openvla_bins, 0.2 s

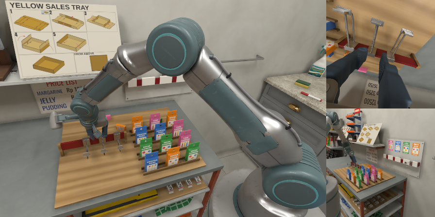R -305 120 804, -18 58 80, -94 15 -32, 34. Base. Camera 1507, 7 -82 -57

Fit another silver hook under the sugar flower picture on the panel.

106 141 117 128 128 128 96 128 128 128
